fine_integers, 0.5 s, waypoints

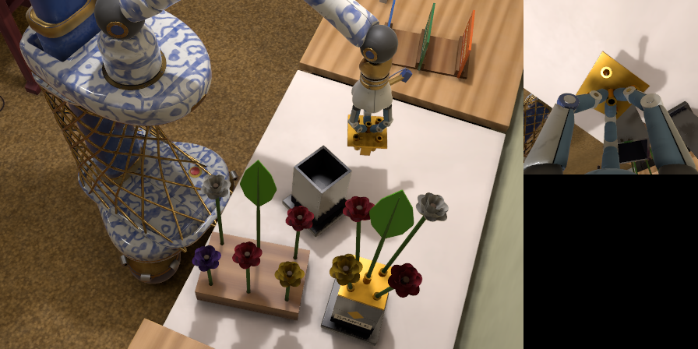R 630 174 177, 7 1 -100, 57 -82 3, 9, tips 0 -12 145, 12 6 145, -10 5 145. Base. Camera 901 -631 1239, -31 44 -84, 82 58 0
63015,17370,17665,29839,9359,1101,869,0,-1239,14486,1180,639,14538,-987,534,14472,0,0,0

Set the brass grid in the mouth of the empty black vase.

63149,13169,25121,30985,3442,841,0,0,280,13611,-1018,-662,12940,1023,-359,13137,0,2,0
